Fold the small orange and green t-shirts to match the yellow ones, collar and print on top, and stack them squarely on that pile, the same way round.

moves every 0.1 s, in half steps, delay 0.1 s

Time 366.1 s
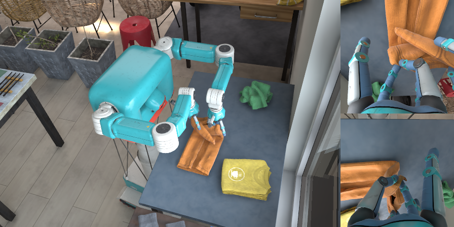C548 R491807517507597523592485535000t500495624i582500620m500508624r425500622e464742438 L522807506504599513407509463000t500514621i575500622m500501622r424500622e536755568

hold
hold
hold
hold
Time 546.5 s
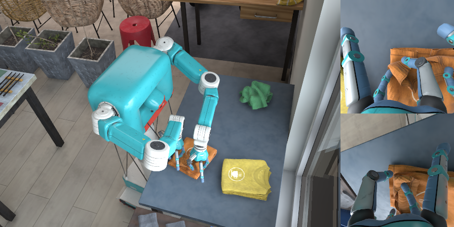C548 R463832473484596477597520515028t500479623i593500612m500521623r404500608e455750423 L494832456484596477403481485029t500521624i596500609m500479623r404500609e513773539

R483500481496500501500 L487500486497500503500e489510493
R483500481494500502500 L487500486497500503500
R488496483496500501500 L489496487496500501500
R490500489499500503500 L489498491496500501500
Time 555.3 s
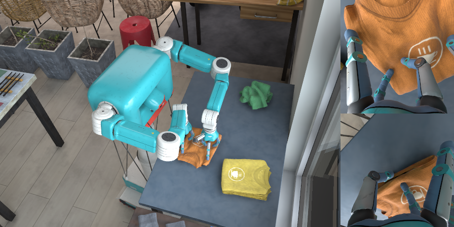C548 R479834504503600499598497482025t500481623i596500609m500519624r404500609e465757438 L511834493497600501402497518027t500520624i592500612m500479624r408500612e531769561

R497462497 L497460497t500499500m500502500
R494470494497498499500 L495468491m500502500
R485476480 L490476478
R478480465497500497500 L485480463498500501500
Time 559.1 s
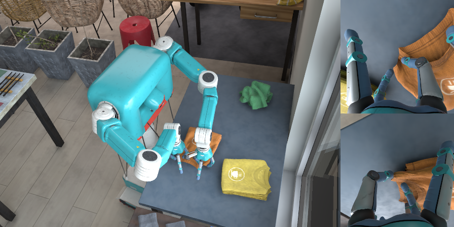C548 R470836476505600498599495510027t500479623i596500609m500520623r404500609e446753415 L502836465498600496407500536028t500521623i592500612m500479623r408500612e512769537

R499500503 L498500501r496500496
Lr495500496
Lr495500495
Lr496500496
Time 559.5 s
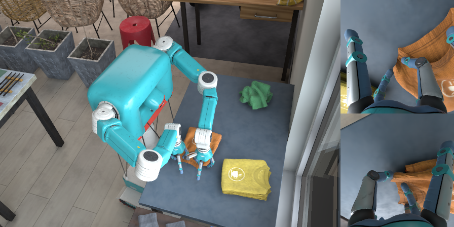C548 R470837476504600498599496510027t500479623i596500609m500520623r404500609e447754415 L502837465498600497407499536028t500521623i592500612m500479623r407500611e512770537

Lr496500496
R500498500 L498498501
R500500500 L498500501r497500497
R498502501 L498502501r497500497
R498502501 L498504501
R498502501 L500504500
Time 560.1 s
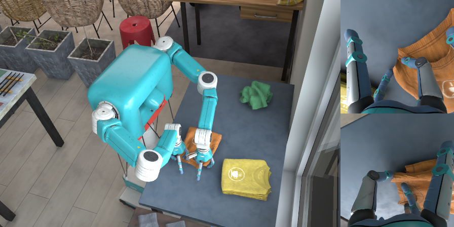C548 R470838476504600498599496510027t500479623i596500609m500520623r404500609e447755415 L502838465498600497407499536028t500521623i592500612m500479623r405500610e512770537

R498502501 L500502500r497500497
R498502501 L499502503r496500496
R501502502
R501502502 L500502500
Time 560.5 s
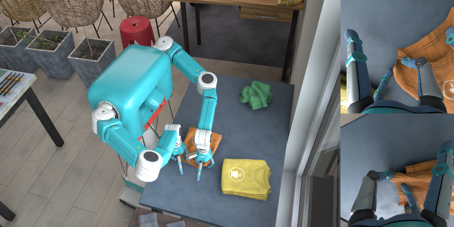C548 R470838476504600498599496510027t500479623i596500609m500520623r404500609e447755415 L502838465498600497407499536028t500520623i592500612m500479623r404500609e511770537

R498502501m500501501 Lr497500496
hold
Rm500502501 Lr497500496
Rm500502501 Lr497500496
Lr497500495
Rm500503502 Lr497500495
Rt500505500m500497501 Lt500496501m500506500r499500499
hold
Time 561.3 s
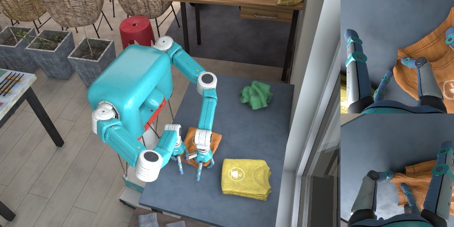C548 R470838476505600498599496510026t500480623i596500609m500520623r404500609e447756415 L502839465498600497407499536027t500520623i592500612m500479623r404500608e511771537

Rt500505500m500496500 L501502502t500495500m500506500
R498502501t500505500m500495500 Lt500495500m500506500
Rt500505500m500495500 Lt500495500m500506500r500500499
R498502501t500505500 Lt500495500m500506499
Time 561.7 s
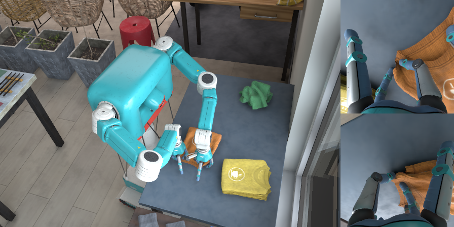C548 R470839476505600498599496510016t500486623i596500609m500516623r404500609e447756415 L502838465498600497407499536014t500514623i592500612m500486624r404500609e511771537

Rt500505500m500495500 Lt500495500m500507499
Rt500505500m500495500 Lt500495500m500506500
Rt500505500m500499500 L502502499499498498500t500501500m500505500
Rt500505500m500501500 Lt500501500m500506501
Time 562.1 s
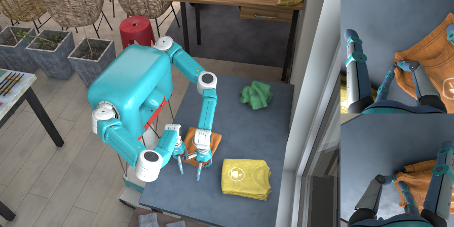C548 R470838476505600498599495510007t500492623i596500609m500513624r404500609e447756415 L502838465498600497407499536003t500509623i592500612m500493624r406500610e511770537

Rt500505500 Lm500507501
Rt500506500 Lm500508500
Rt500506500 Lt500487493i503500498m500518486r499500499
Rt500511492i498500501m500483491r502500501 Lt500475483i501500500m500532468r501500501
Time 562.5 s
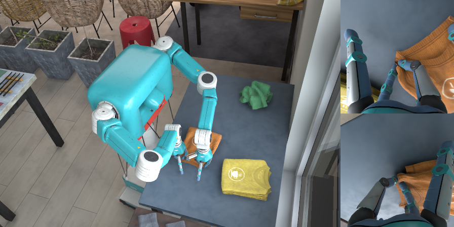C548 R470839476505600498599495510002t500498624i596500609m500514623r404500609e447756415 L502838465499600497406500535001t500512624i593500612m500498626r406500611e511770537

Rt500522481i496500503m500467476r504500503 Lt500467473i497500502m500539451r504500503
Rt500529471i495500504m500458461r505500504 Lt500470475i494500505m500540453r506500504
Rt500529472i495500504r505500504 Li494500504m500540454r507500505
R498502501i495500504r505500504 Li497500502r506500504
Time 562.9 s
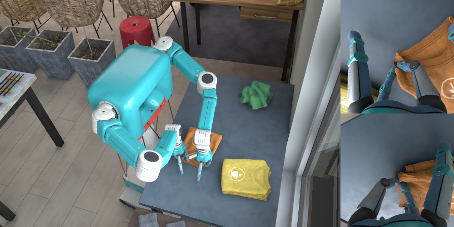C548 R470839476505600498599496510000t500499623i592500612m500512622r408500612e447756415 L502838465499600497406500535000t500509622i588500615m500497624r409500613e511770537

Ri494500504m500460463r505500504 Li498500501r505500504
Rt500529473i494500504r506500504 Li495500503
R497502499i494500504r506500504
Ri494500503r506500504 Li495500503r505500504
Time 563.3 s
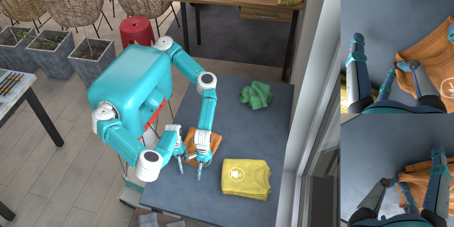C548 R470839476505600498599496510000t500499623i585500617m500512622r414500616e447756415 L502838465499600498406500535000t500508622i584500618m500497624r410500614e511770537

Ri494500503r506500503 Li496500502
Ri494500503r505500503
Ri495500503r504500502 Li498500501
Rr504500502 L500502500i497500501
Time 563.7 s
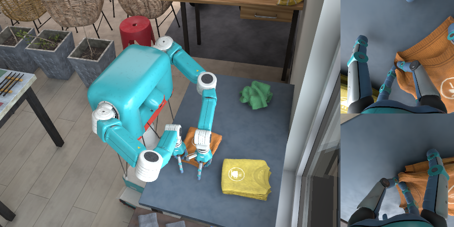C548 R470839476505600498599496510000t500499623i579500620m500512622r420500620e447756415 L502838465499600498406500535000t500508622i579500620m500497624r409500613e511770537

Rr502500501
R498504501r502500501 L500504500
Li498500501
R497502499 L500502500
Rr501500500
hold
Rr501500500
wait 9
R498498501 L500496500
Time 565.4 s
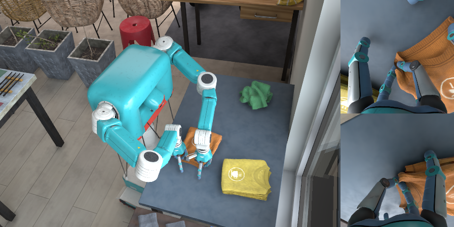C548 R470839476505600498599495510000t500499623i576500622m500512622r425500622e447756415 L502839465499600498407500535000t500508622i575500622m500497624r409500613e511770537

R498492501 L501492502
R499484503 L501486504
R499478504 L501480504
R499478504 L499478503
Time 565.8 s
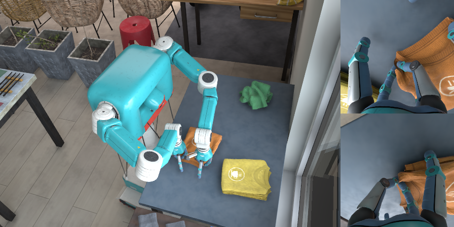C548 R470837477504600498599496510000t500499623i576500622m500512622r425500622e447755415 L502837466499600497406500535000t500508622i575500622m500497624r412500616e512770537

R499478503 L499478503
R499480503 L499480504
R499484503 L501484502
R501490502 L500490500
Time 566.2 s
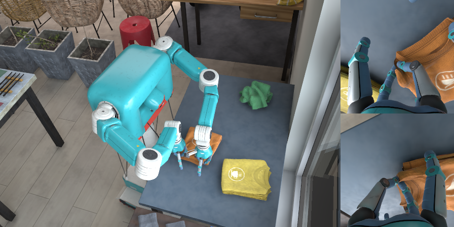C548 R470833477504600498599496510000t500499623i576500622m500512622r425500622e447752415 L502833466499600497406500535000t500508622i575500622m500497624r415500617e514767538

L498494501
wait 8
Lm500539455
hold
Lm500539456
hold
hold
hold
R499492503 L499492503
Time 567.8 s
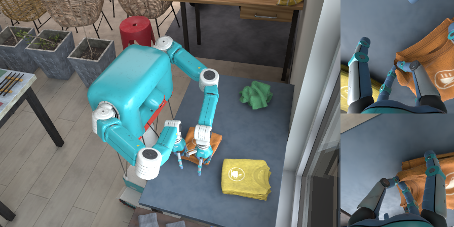C548 R470832477504600498599496510000t500499623i576500622m500512622r425500622e447752415 L502832466499600497406500535000t500508622i575500622m500498623r415500617e514767538

R499484504498500501500 L500484506498500501500
R501476508494500502500 L501476508496500501500
R502470512494500502500 L504470511494500502500
R501462515492500503500 L503464516493500504500
